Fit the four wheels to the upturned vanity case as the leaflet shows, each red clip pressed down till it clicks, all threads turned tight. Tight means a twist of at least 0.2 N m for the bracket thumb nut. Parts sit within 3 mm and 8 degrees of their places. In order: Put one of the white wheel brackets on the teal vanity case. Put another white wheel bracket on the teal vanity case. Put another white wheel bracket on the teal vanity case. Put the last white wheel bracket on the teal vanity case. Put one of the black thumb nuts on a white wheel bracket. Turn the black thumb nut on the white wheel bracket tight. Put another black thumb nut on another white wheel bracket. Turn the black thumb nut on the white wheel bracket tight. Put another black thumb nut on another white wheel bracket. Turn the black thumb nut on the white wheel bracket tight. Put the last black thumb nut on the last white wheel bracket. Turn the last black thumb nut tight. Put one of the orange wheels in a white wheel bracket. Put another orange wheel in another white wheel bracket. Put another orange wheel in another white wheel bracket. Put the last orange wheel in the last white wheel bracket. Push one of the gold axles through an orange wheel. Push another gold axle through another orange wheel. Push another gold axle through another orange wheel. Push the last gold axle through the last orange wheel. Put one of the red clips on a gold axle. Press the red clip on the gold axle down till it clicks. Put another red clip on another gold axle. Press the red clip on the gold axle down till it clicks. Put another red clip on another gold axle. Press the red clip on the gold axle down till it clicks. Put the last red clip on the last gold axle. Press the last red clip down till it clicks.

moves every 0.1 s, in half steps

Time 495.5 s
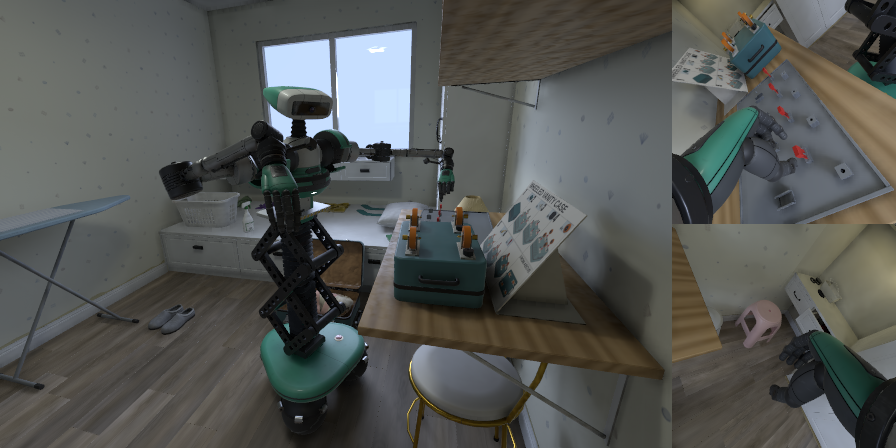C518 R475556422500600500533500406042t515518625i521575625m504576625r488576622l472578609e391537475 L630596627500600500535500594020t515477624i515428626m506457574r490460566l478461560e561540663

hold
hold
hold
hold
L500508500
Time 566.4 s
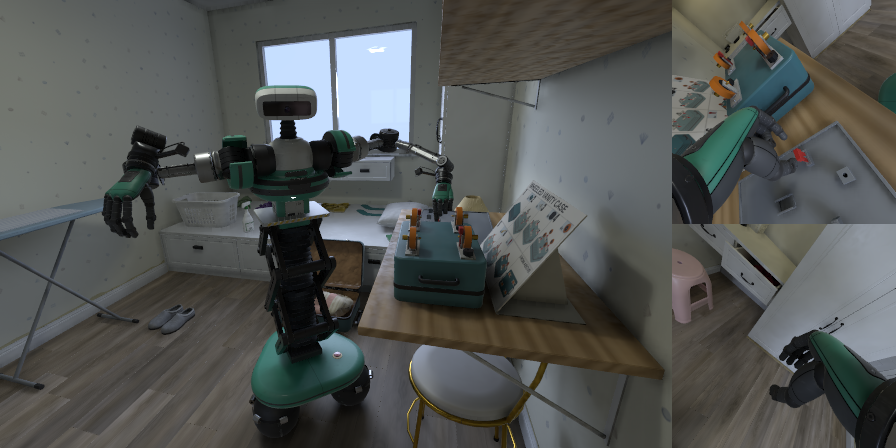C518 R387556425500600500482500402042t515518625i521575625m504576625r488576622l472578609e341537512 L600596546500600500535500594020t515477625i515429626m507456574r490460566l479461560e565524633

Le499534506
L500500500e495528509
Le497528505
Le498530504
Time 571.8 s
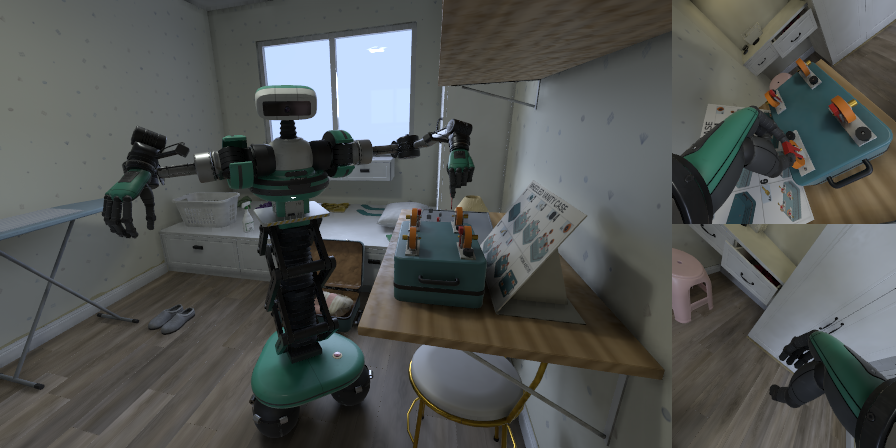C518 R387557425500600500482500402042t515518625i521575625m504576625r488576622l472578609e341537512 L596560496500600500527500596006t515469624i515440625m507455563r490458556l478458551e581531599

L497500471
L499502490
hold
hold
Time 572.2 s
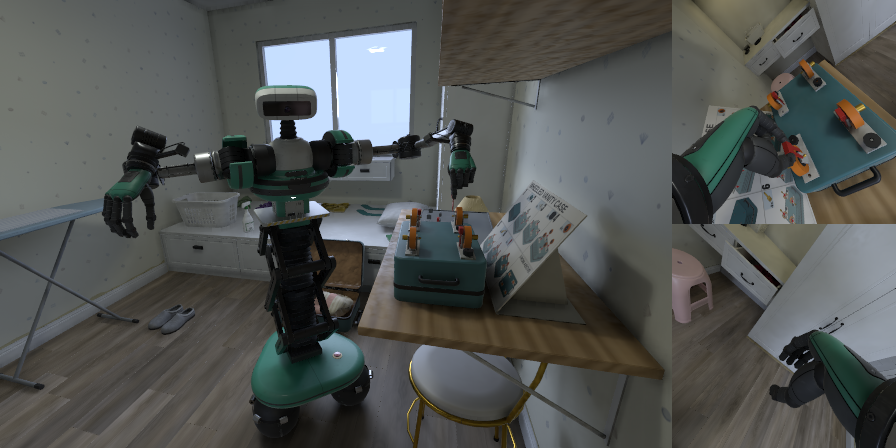C518 R387557425500600500482500402042t515518625i521575625m504576625r488576622l472578609e341537512 L595560494500600500526500597006t515469624i515440625m507455563r490458556l478458551e582531596

L500500500
hold
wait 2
L499502502498500495500t502476492i504523491r500499500
L496506503496498486500t502478492i504521492
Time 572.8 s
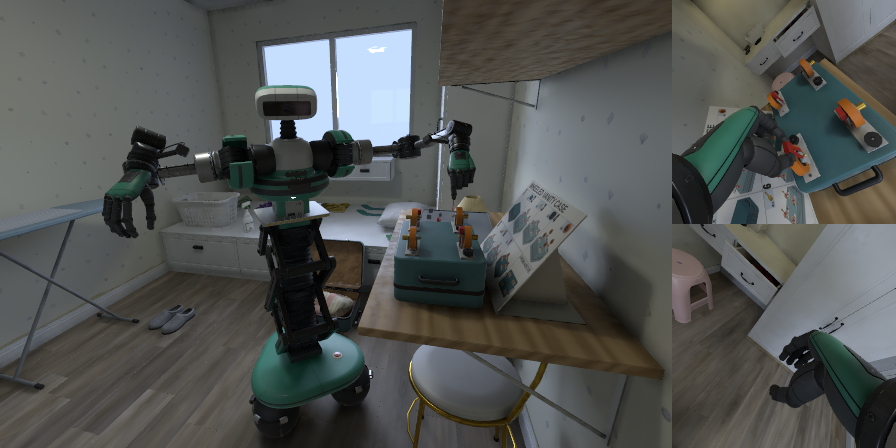C518 R387557425500600500482500402042t515518625i521575625m504576625r488576622l472578609e341537512 L595561494503600499526500597006t515468624i519440626m507455563r490457556l478458551e582531596

L495508504492498485500t502479493i503520492
L498510504494500490500t503481494
L499512502t504481494i500520492
L500512500t505482494i500519493
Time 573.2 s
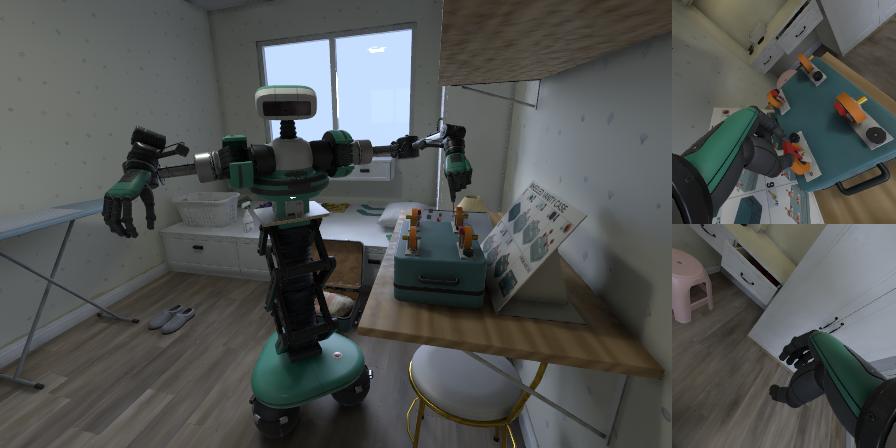C518 R387557425500600500482500402042t515518625i521575625m504576625r488576622l472578609e341537512 L595563495510599496526502597007t514469624i516440626m507455563r490457556l478458551e581531600

L503512499i501518493
L505510498
L505510498
L503510499
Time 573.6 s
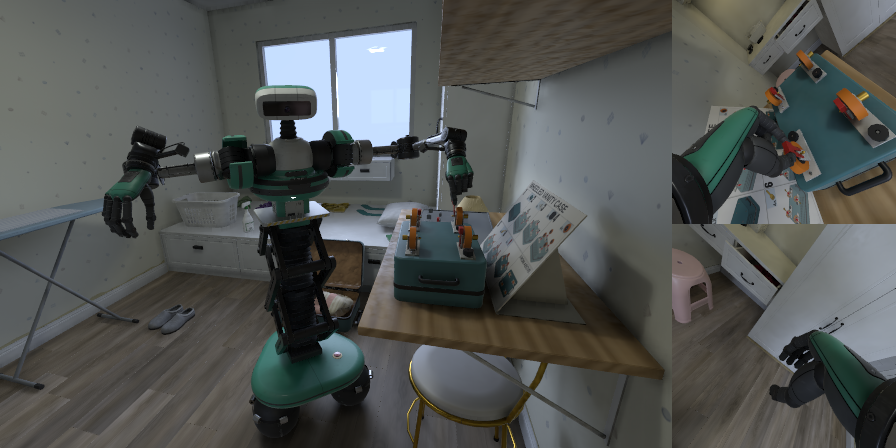C518 R387557425500600500482500402042t515518625i521575625m504576625r488576622l472578609e341537512 L596566494509599496526502597007t516469624i515440626m507455563r490457556l478458551e581531600

L503510499
L502510501
L500510500t501482494
L500510500
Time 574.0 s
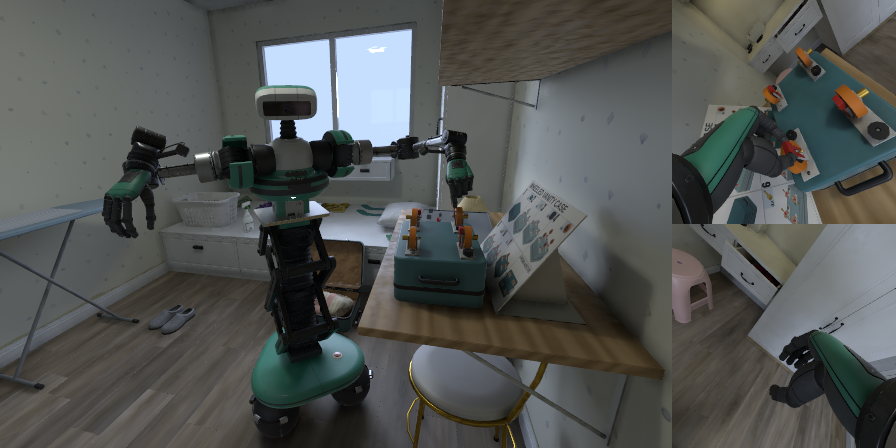C518 R387557425500600500482500402042t515518625i521575625m504576625r488576622l472578609e341537512 L596568494509599496526502597007t516469624i515440626m507455563r490457556l478458551e581532600

L500510500
L500512500
L500512500
L502510501
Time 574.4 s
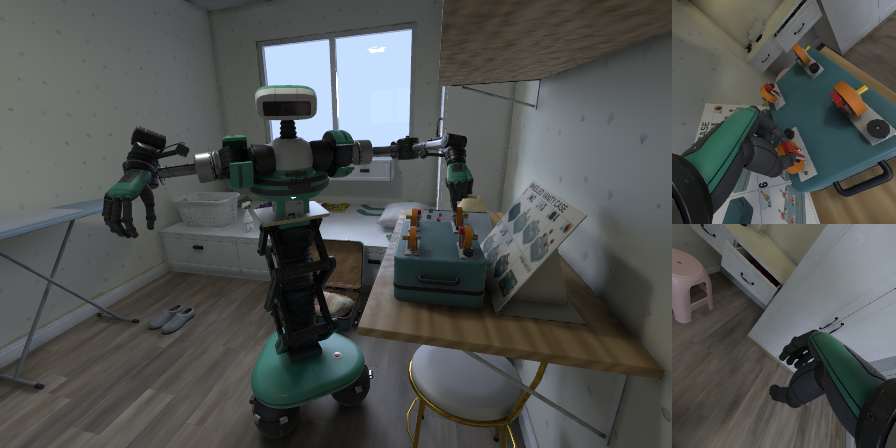C518 R387557425500600500482500402042t515518625i521575625m504576625r488576622l472578609e341537512 L596571494509599496526502597007t516469624i515440626m507455563r490457556l478458551e581532600

L502508501
L500506500
hold
hold
hold
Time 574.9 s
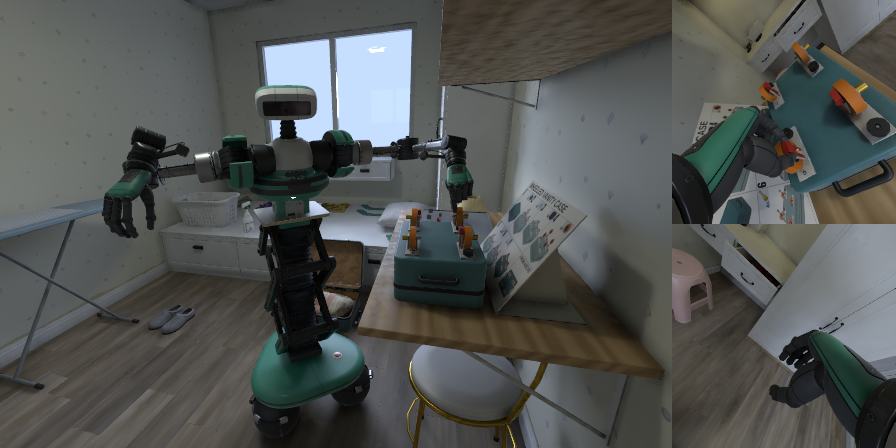C518 R387557425500600500482500402042t515518625i521575625m504576625r488576622l472578609e341537512 L596572494509599496526502597007t516469624i515440626m507455563r490457556l478458551e581532601

L500500500502500501500
L503504499502500505500
L503506499502500508500
L503506499
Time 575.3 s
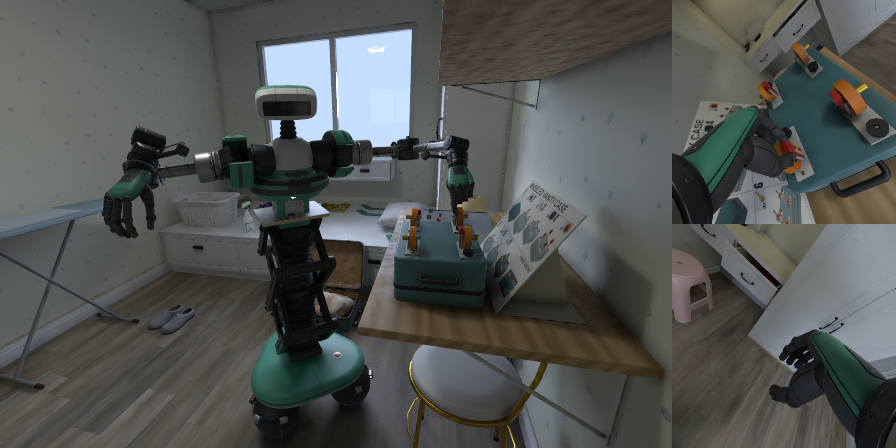C518 R387557425500600500482500402042t515518625i521575625m504576625r488576622l472578609e341537512 L597573494506600497526501597007t516469624i515440626m507455563r490457556l478458551e581533599

L501504498501500503500t500482494
L500502500
L500500500
L500500500499500497500
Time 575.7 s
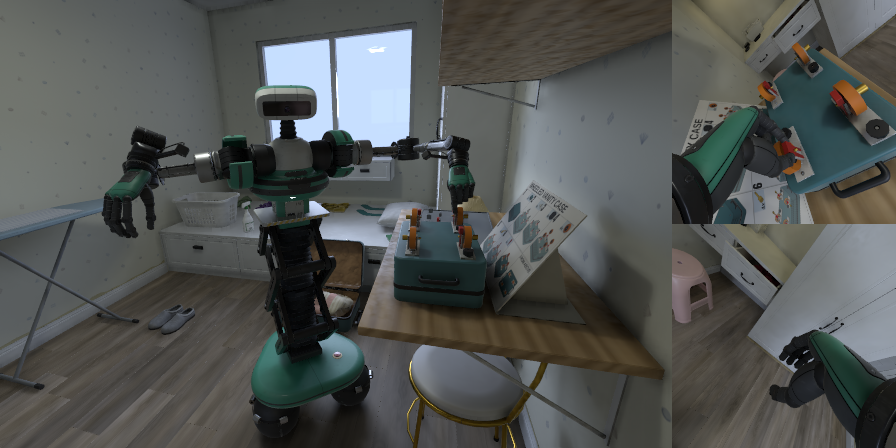C518 R387557425500600500482500402042t515518625i521575625m504576625r488576622l472578609e341537512 L597573494505600498526501597007t515469624i515440626m507455563r490457556l478458551e581533599

hold
L502500501500500500500
hold
L500500500
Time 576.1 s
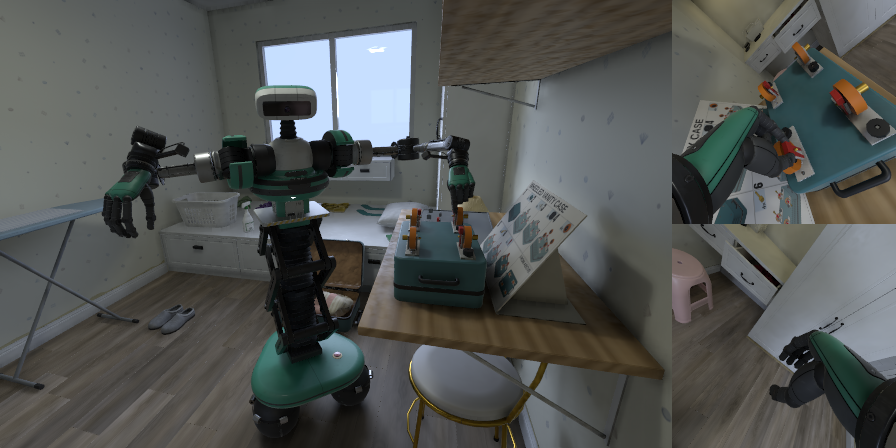C518 R387557425500600500482500402042t515518625i521575625m504576625r488576622l472578609e341537512 L597573494505600497526501597007t515469624i515440626m507455563r490457556l478458551e581533599

Lt501486496i502514495
Lt500495499i501506499
Lt500501500i500499500
Lt500501500
Lt500502500i500499500
Lt500502500i500498500
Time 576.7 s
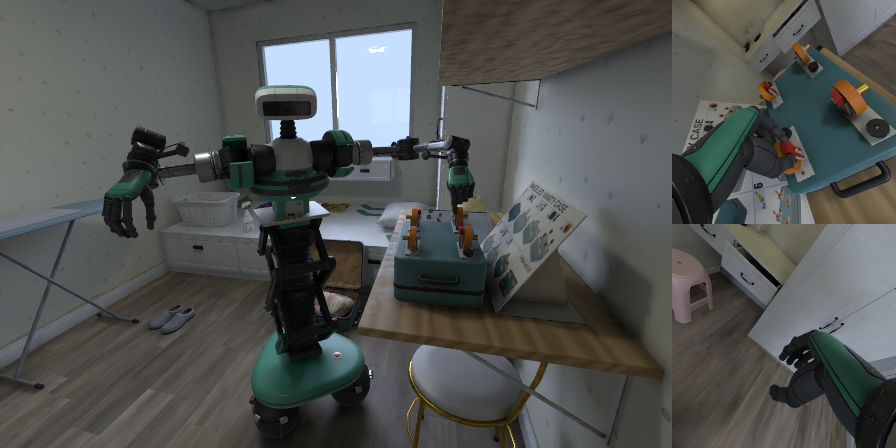C518 R387557425500600500482500402042t515518625i521575625m504576625r488576622l472578609e341537512 L597573494505600497526501597010t515471625i515437626m507455563r490457556l478458551e581533599

Lt500505500i499494500m500500501r500500501l500500501
Lm500502504r500502503l500502504
Lt500502500i500497500m500503505r500503504l500501503
Lm499500505r500502507l501501504
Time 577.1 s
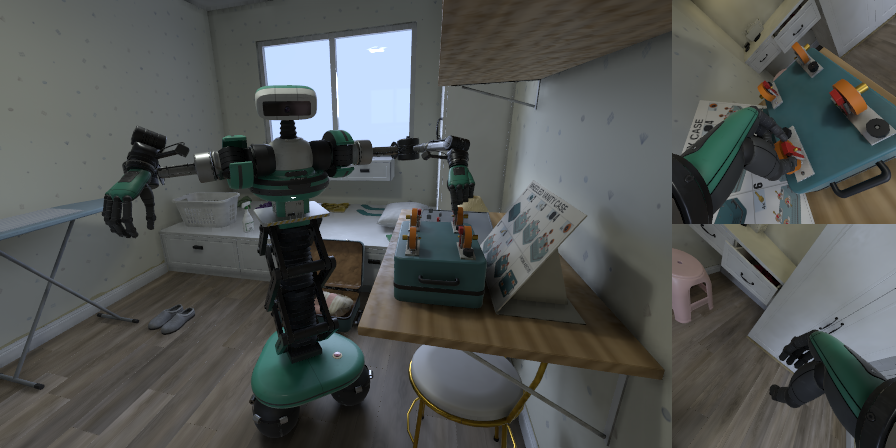C518 R387557425500600500482500402042t515518625i521575625m504576625r488576622l472578609e341537512 L597573494505600497526501597016t515475625i515432626m507457567r490459559l478459554e581533599

Lm499500504
L500492500i500501499r500500504l501502504
L499484502m500500502r500500502
L499476502m500500502r500500502l500501503
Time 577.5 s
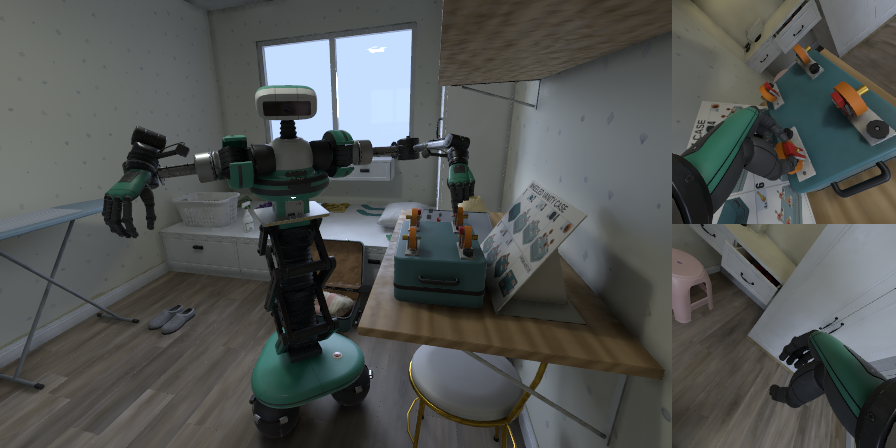C518 R387557425500600500482500402042t515518625i521575625m504576625r488576622l472578609e341537512 L597571494506600497526501597015t515475625i515433625m506457571r490460565l479461558e581532599

L500474500m500500502
L500482500t500499500m500500502
Lm500500502
hold
L500500500m500499502
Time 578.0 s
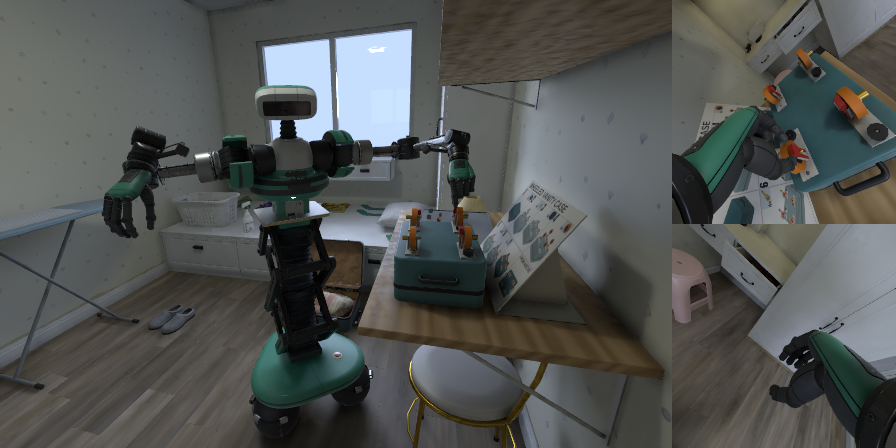C518 R387557425500600500482500402042t515518625i521575625m504576625r488576622l472578609e341537512 L597568494505600497526501597014t515474625i515433625m506457574r490460566l478461559e581532599

Lm500499501
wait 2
Lt500494500i500504500
hold
Lt500495500i500504500
Lt500495500i500504500
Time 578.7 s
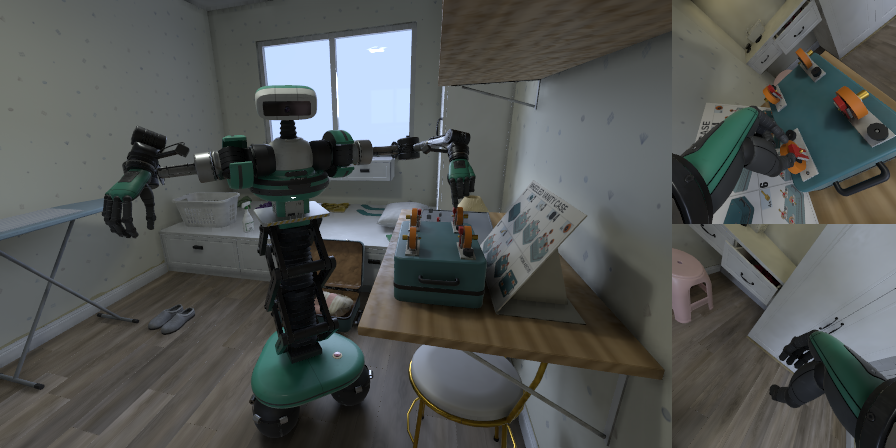C518 R387557425500600500482500402042t515518625i521575625m504576625r488576622l472578609e341537512 L597568494505600497526501597007t515469625i515436625m506456574r490460566l478461559e582532599

Lt499495500i500504500
Lt500495500i501504500
Lt500495500i501504500
Lt500495500i500504500
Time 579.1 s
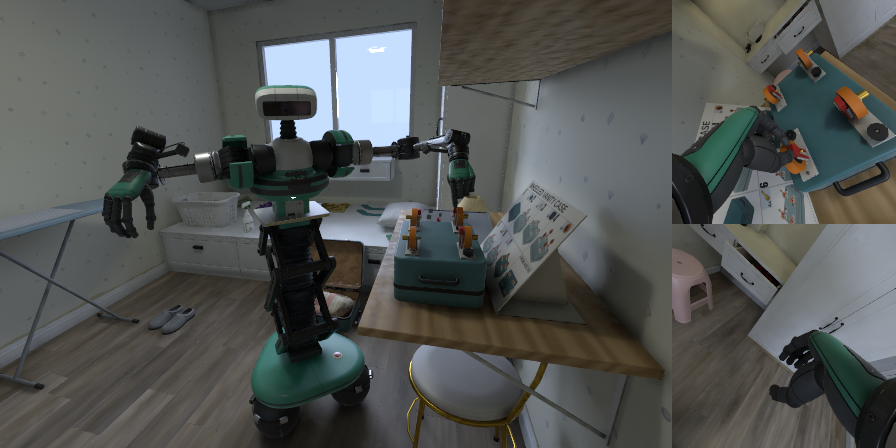C518 R387557425500600500482500402042t515518625i521575625m504576625r488576622l472578609e341537512 L597568494505600497526501597000t515463625i516441625m506456574r490460566l478461559e582532599

Lt500495500i500504500
Lt500496499i500505500
Lt500497500i501505500
Lt500499500
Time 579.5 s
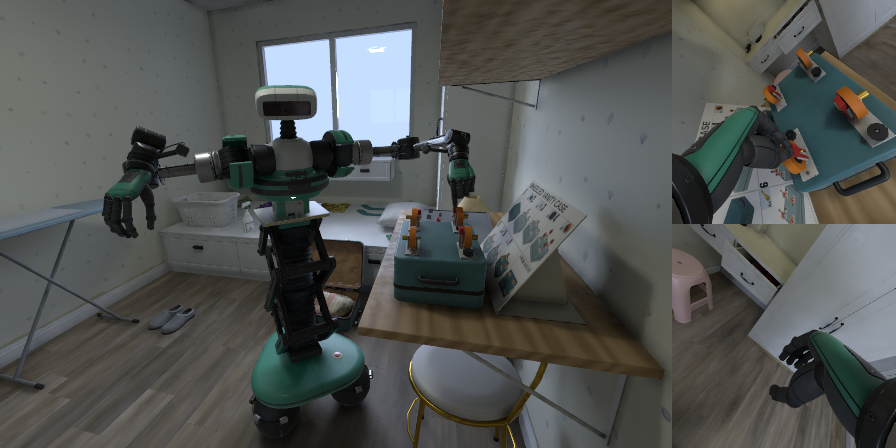C518 R387557425500600500482500402042t515518625i521575625m504576625r488576622l472578609e341537512 L597568494505600497526501597000t515458625i516446626m506456574r490460566l478461559e582532599

Lt500492497i501508497m500500499r500500499l501500499
Lt501486495i502512495m500500497r500500497l501499497
Lt500494498i500504498
L502500501498500504500i501504499m500500497r500500497l501500497
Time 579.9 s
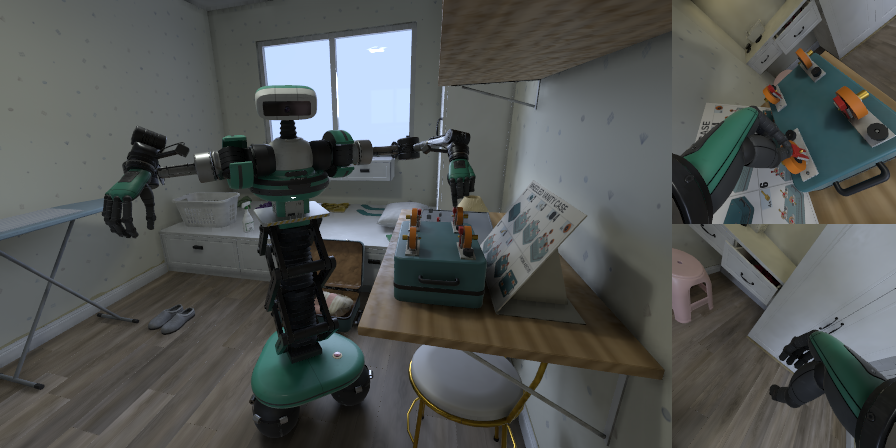C518 R387557425500600500482500402042t515518625i521575625m504576625r488576622l472578609e341537512 L597568494505600497526501597000t515457624i516447625m506456572r490460564l479460557e582532599

L504498502494500511500i501504499m500500497r500500497l500500498
L504498502494500515500m500500497r500499498l500499498
L504500502r500499498
L502504501t501496498r500499499
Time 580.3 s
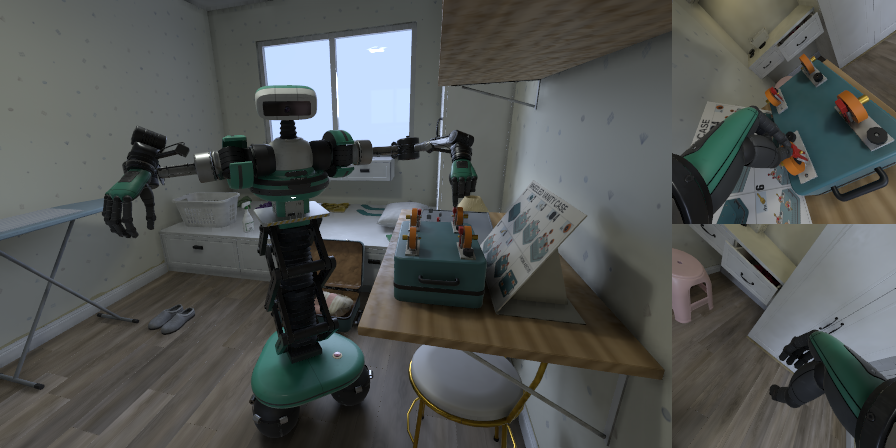C518 R387557425500600500482500402042t515518625i521575625m504576625r488576622l472578609e341537512 L597567494498600494525506597000t515457624i517446626m506456569r490459561l479460555e581532599

L500506500
L497508501
L499510502i500504499
L500514500t501487495i502513495l500501501
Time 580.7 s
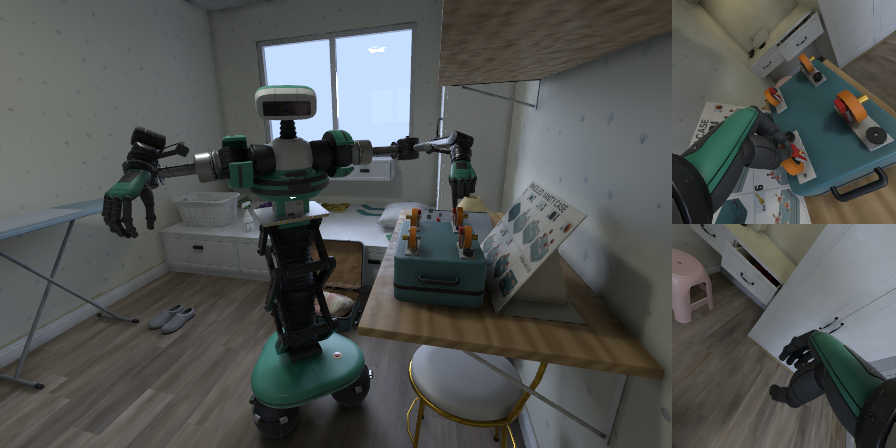C518 R387557425500600500482500402042t515518625i521575625m504576625r488576622l472578609e341537512 L597568494498600494525506597000t515457624i517446626m506456568r490459560l479459554e581532600

L501518498t503476489i505524488m500500499l500501500
L501522498t504470485i506530483m500500497r500499498l500499498
L503526499r500499497l501499498
L503528499m500500497l501499498
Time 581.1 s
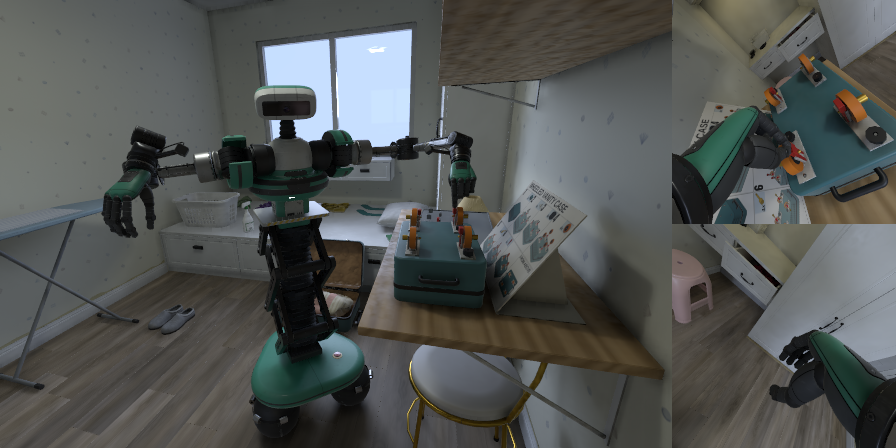C518 R386556425500600500482500402042t515518625i521575625m504576625r488576622l472578609e341537512 L597569495498600493525507597000t513455623i517447625m506456566r490458559l479459553e581533600

Lm500499498r500499498l500499498
Lm500499498
Lr500499498
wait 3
L502514496
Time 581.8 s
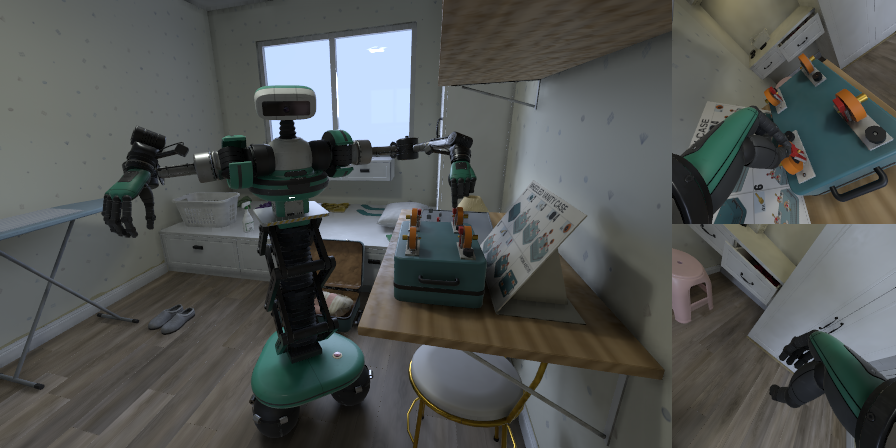C518 R386556425500600500482500402042t515518625i521575625m504576625r488576622l472578609e341537512 L597569495498600493525507597000t513455623i517448625m506455563r490457556l478458551e581533600

L502486496
L504470514t505474488i505526486r499500500
L509468550500502500500t504491496i502511494m500500502r499500503l501501503
L511488584501504498500t503513501i499490500m500501507r500504505l501503505
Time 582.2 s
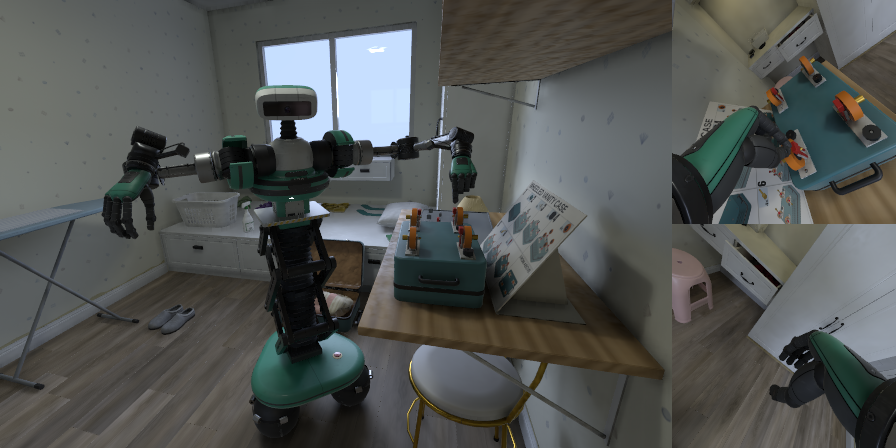C518 R387557424500600500481500402042t515518625i521575625m504576625r488576622l472578609e341537512 L598565499498600494526506596000t513455623i517447625m506455564r490457557l478458552e581532603

L514514599t502522501i498482500m500501509r500502508l501502507
L517532603503504499500r500501506
L518542601m500501504r500500504l500500503
L517544598503504499500m500500502r500500502l500500502e465500568
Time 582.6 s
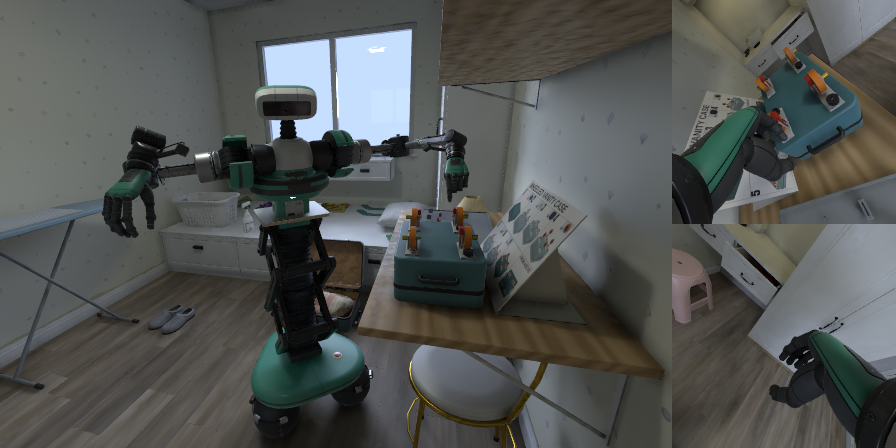C518 R387556425500600500482500402042t515518625i521575625m504576625r488576622l472578609e341537512 L601570521499600495528505596018t515476624i515430625m506456573r490460565l479461559e574531620

L515546597503506499500
L515546597504506500500
L517548598504504500500
L518548596503504499500
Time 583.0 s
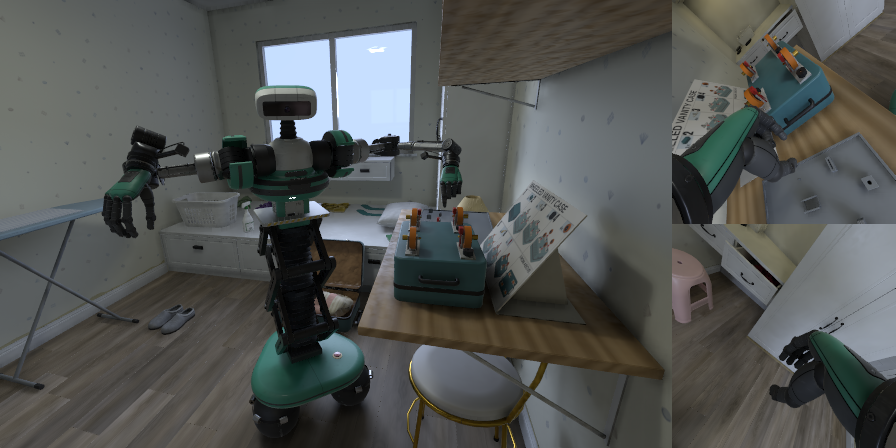C518 R387556425500600500482500402042t515518625i521575625m504576625r488576622l472578609e341537512 L605580542499600497532503595019t515477624i515429625m507456574r490459566l479461560e566530633

L518550596503504499500
L516550595503504499500
L515548593503504499500
L513542580
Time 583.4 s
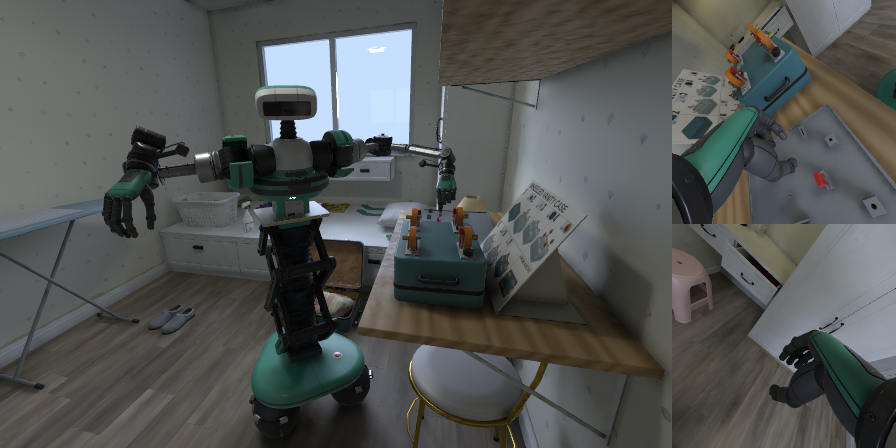C518 R387557425500600500482500402042t515518625i521575625m504576625r488576622l472578609e341537512 L609591563500600499534501594019t515477624i515429625m507456574r490459566l479461560e558530641

L510534560e486510513
L507522538
L502510517503500499500
hold
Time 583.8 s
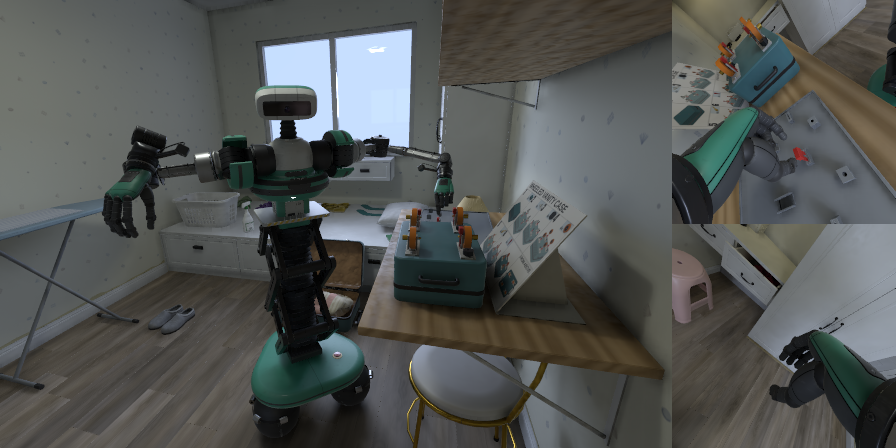C518 R387556425500600500482500402042t515518625i521575625m504576625r488576622l472578609e341537512 L610597573500600499535500594019t515477624i515429625m507456574r490459566l479461560e555531643

hold
L501498498
hold
hold
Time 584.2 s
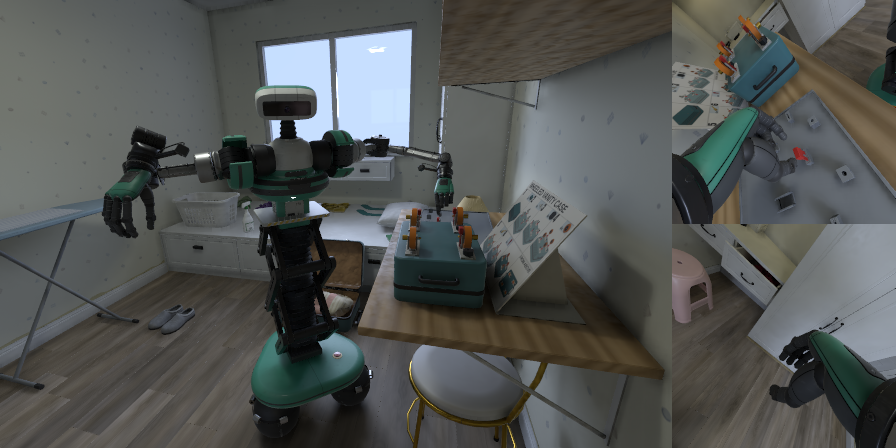C518 R387557425500600500482500402042t515518625i521575625m504576625r488576622l472578609e341537512 L610596573501600500535500594019t515477624i515429625m507456574r490459566l479461560e556531643

hold
L501508503
L503516504499502502500
L503526504
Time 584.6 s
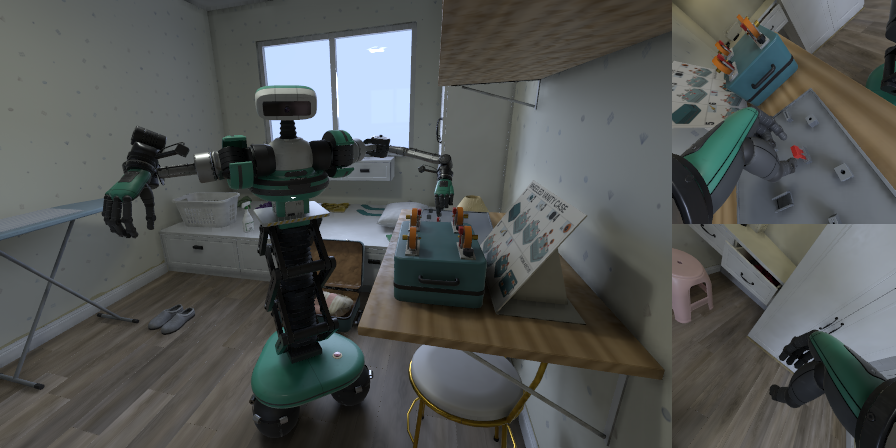C518 R387557425500600500482500402042t515518625i521575625m504576625r488576622l472578609e341537512 L610599573500600500535500593019t515477624i515429625m507456574r490459566l479461560e556532643

L502534501500500500500
L500530500
L500520500
L500510500
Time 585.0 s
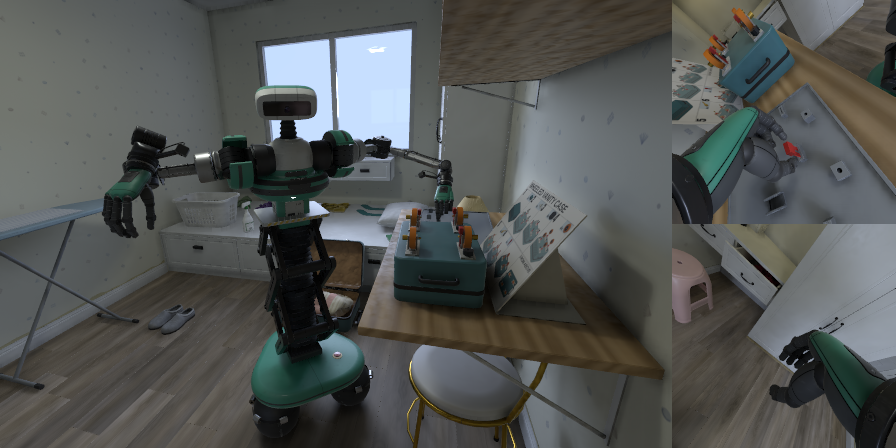C518 R387557425500600500482500402042t515518625i521575625m504576625r488576622l472578609e341537512 L610604573500600500535500594019t515477624i515429625m507456574r490459566l479461560e557533642

hold
hold
L500500500t500497500i500503500
Lt500494500i500505500
hold
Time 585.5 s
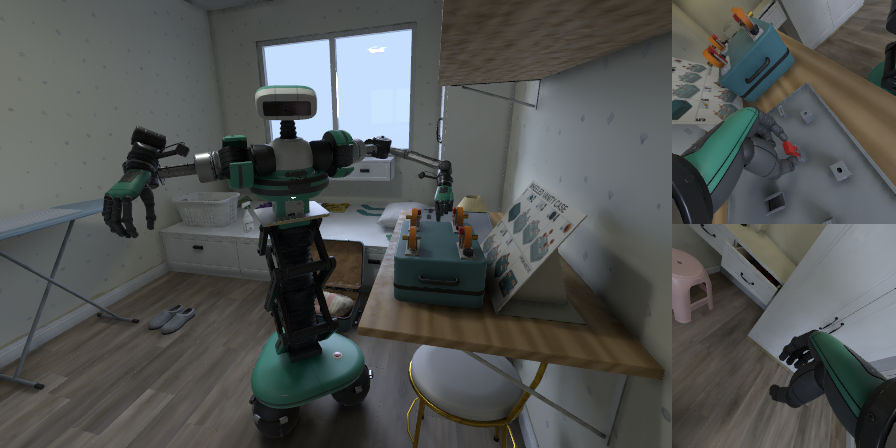C518 R387557425500600500482500402042t515518625i521575625m504576625r488576622l472578609e341537512 L611605573500600500535500594014t515473624i515432625m507456574r490459566l479461560e557533642

Lt500496500i500505500
Lt500496500i500505500
Li500505500
Lt500496500i500505500
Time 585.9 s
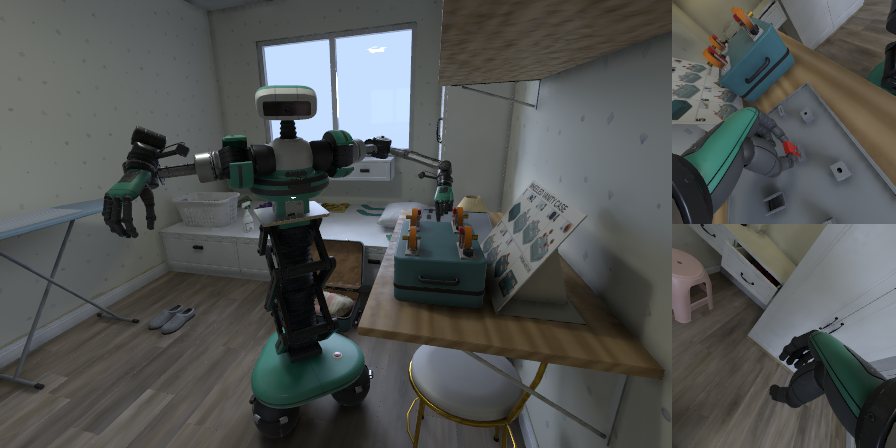C518 R387557425500600500482500402042t515518625i521575625m504576625r488576622l472578609e341537512 L610605573500600500535500594008t515470625i515437626m507456574r490459566l479461560e557533642

Lt501496499i501505499
Lt501487496i502514495m500500498r500500498l500500498
Lt502478492i504522491m500500497r500500497l501500497
Lt502475490i504523490m500500497r500500497
Lt503474490i505524490m500500497r500500497l501499497
Lm500500497r500500497
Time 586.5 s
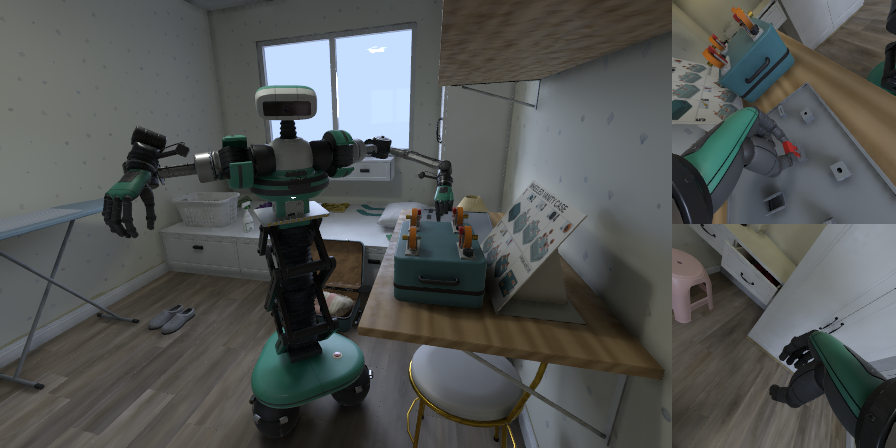C518 R387557425500600500482500402042t515518625i521575625m504576625r488576622l472578609e341537512 L610605573500600500535500594005t515468624i515439625m507456570r490460562l479460556e557533642

Lm500500497l500500498
Lm500500497r500500497l500500498
L500496500
L500476500m500500497r500499497l500499498
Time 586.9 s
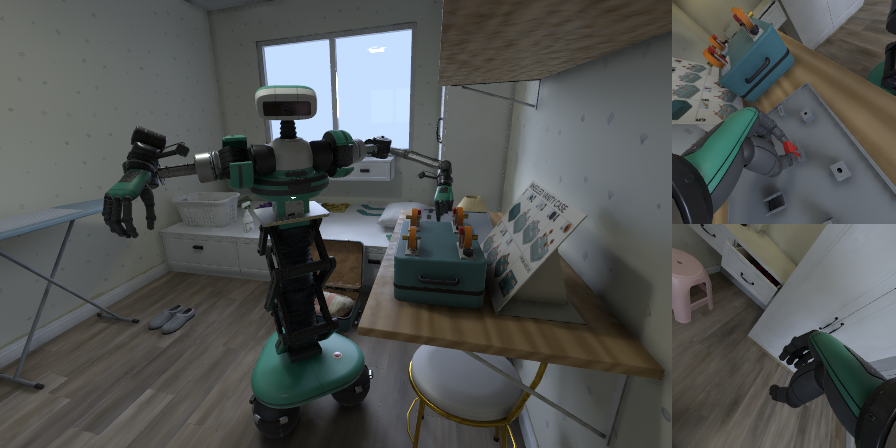C518 R387557425500600500482500402042t515518625i521575625m504576625r488576622l472578609e341537512 L610605573500600500535500594005t515468624i515439625m507456567r490460559l479460554e557533642

L497454496
L488442475m500500497r500499498l500499498
L478440452
L470444429502498501500
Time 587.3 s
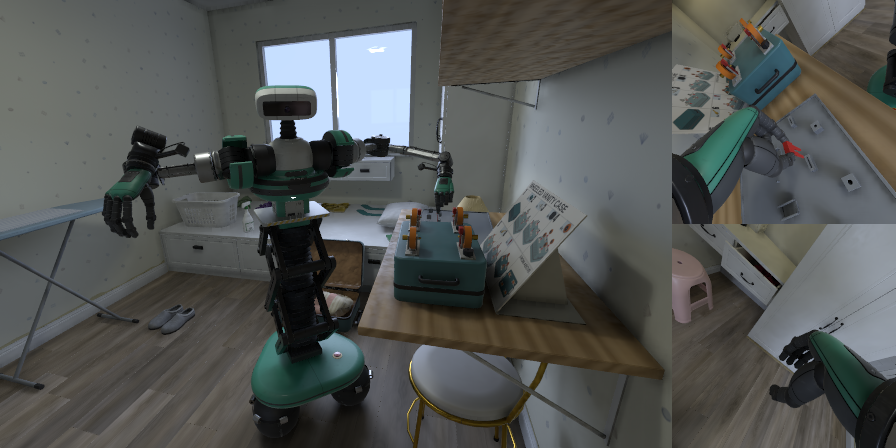C518 R387556425500600500481500402042t515518625i521575625m504576625r488576622l472578609e341537512 L608593568500600500535500594005t515468624i515439625m507456564r490459557l478459551e556531642

L465448415m500499499r500498499
L461452408500498500500
L459454407
L458458406500498500500
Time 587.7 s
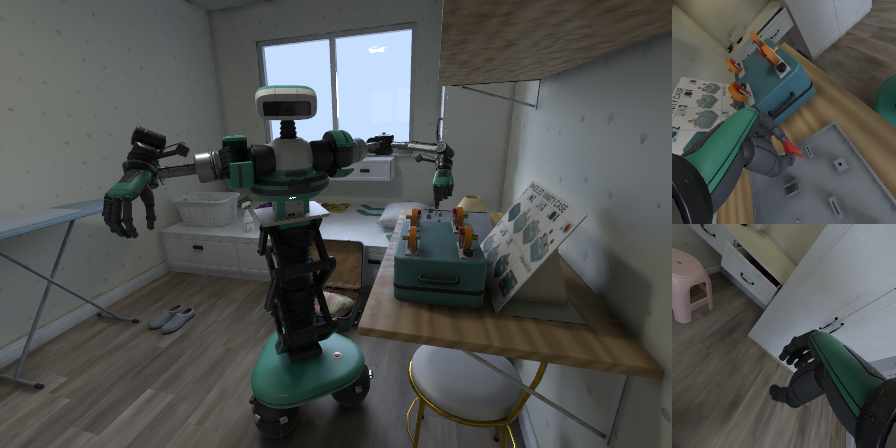C518 R387557425500600500482500402042t515518625i521575625m504576625r488576622l472578609e341537512 L600582549500600500534500594006t515468624i515439625m507455563r490457556l478459551e561529637

L459460405
L459460405498496499500
L459462405
L459464405
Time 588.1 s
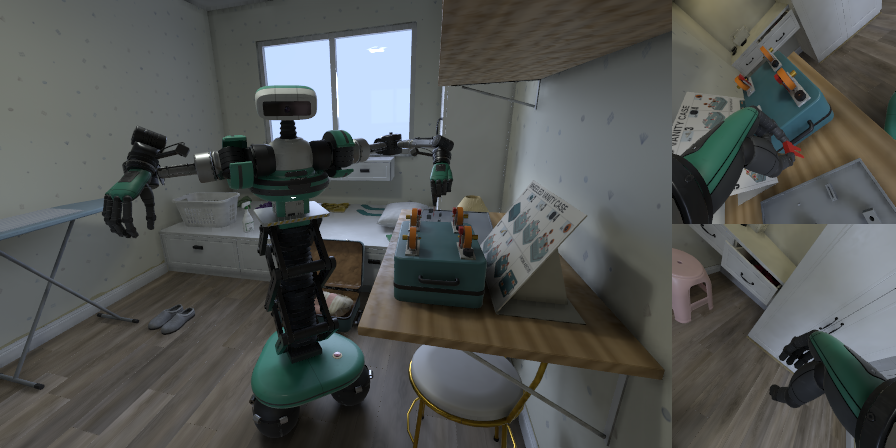C518 R387557425500600500482500402042t515518625i521575625m504576625r488576622l472578609e341537512 L591574528500600500532500595006t515468624i516439625m507455563r490457556l478459551e570529627

L459464405500498500500
L460466403500496500500
L460468403
L458468402498498499500
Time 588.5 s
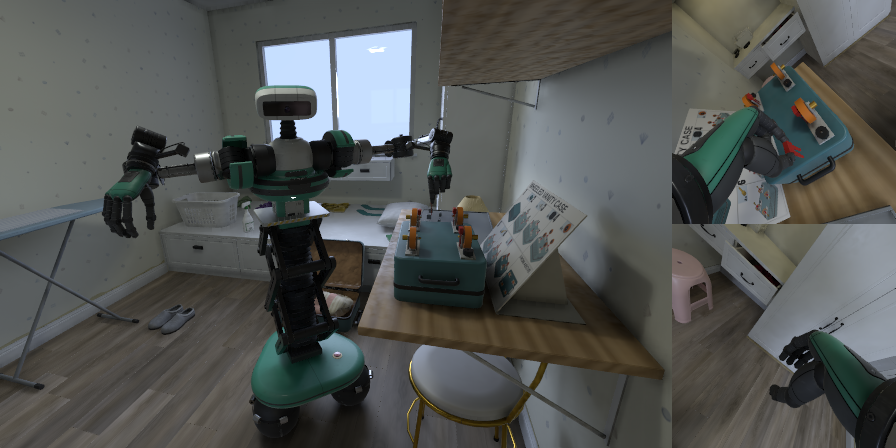C518 R387557425500600500482500402042t515518625i521575625m504576625r488576622l472578609e341537512 L583567509500600501531499595006t515468624i516439625m507455563r490457556l478459551e578531610

L458470402498496499500
L458472402e518496405
L459472400498498499500e509492400
L459472400498498499500e502492401
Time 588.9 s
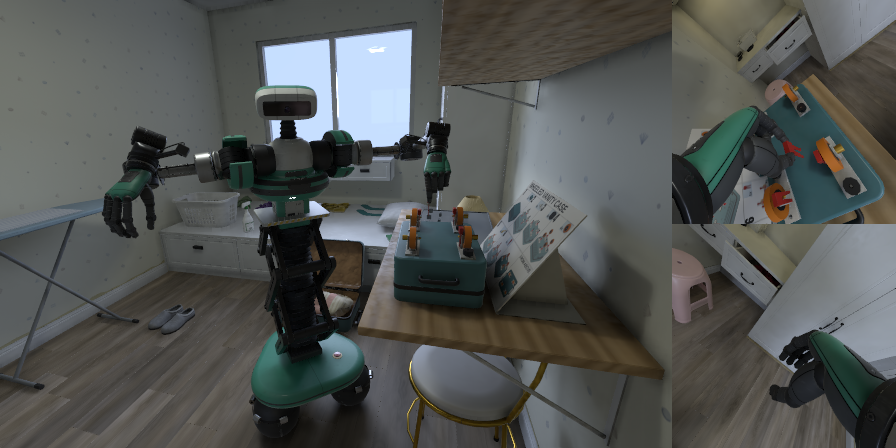C518 R387556425500600500482500402042t515518625i521575625m504576625r488576622l472578609e341537512 L573560484501600501529499596006t515468624i516439625m507455563r490457556l478459551e583532589

L456480401
L457484399498496499500
L457488399
L458496402
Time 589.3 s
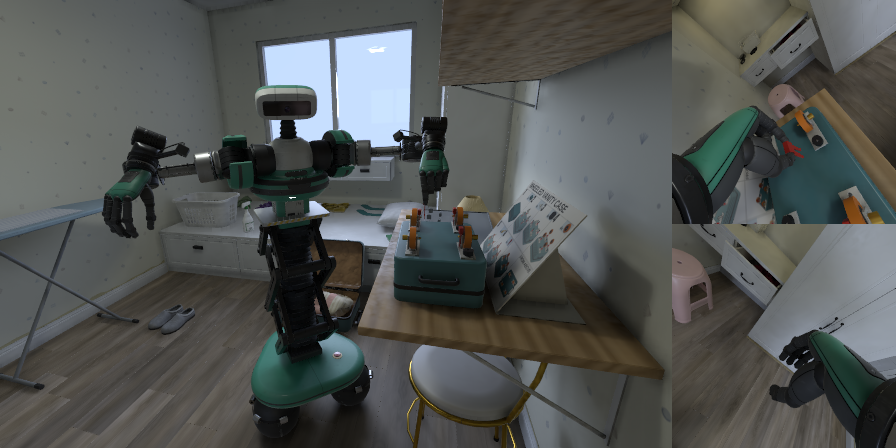C518 R387557425500600500481500402042t515518625i521575625m504576625r488576622l472578609e341537512 L564556465501600501527499596006t515468624i516439625m507455563r490457556l478459551e580530566

L461506408499498502500
L473520433
L484530459498500499500
L495524484
